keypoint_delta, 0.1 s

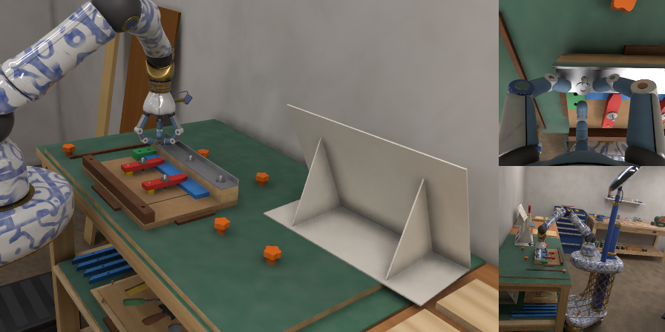R -214 520 1338, 0 100 0, 14 0 -99, 36, tips 0 -26 132, 23 13 133, -22 13 132. Base. Camera 593, 3 39 92, 100 -8 0

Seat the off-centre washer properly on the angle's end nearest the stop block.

R500502500499500505501500496t500500500i500501500m500500500 B500500500
